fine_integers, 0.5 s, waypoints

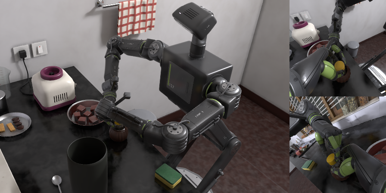R 357 -101 928, -13 91 -40, 99 15 0, 21, tips 17 22 124, 18 71 125, 6 45 63, -10 43 56, -22 42 51. L 360 -93 957, -45 6 -89, 13 99 0, 19, tips 18 -23 125, 14 -70 125, 7 -45 63, -10 -43 56, -22 -42 51. Camera 943 839 1870, -50 -64 -58, -81 58 6
35731,-10140,92815,-13719,-15931,-9031,2063,1714,2248,12446,1809,7137,12514,630,4486,6280,-1012,4318,5560,-2197,4168,5075,35960,-9339,95684,-1756,-26668,-468,1925,1840,-2322,12460,1425,-6990,12495,663,-4505,6274,-1004,-4307,5561,-2213,-4220,5063

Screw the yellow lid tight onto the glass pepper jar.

35703,-10134,92793,-13663,-16042,-8966,609,1527,5238,11444,1983,4102,11420,670,4465,6286,-1025,4347,5537,-2158,4167,5076,35950,-9370,95605,-1603,-26645,-425,372,1226,-5539,11258,1928,-4028,11420,666,-4431,6354,-1016,-4333,5555,-2177,-4221,5053
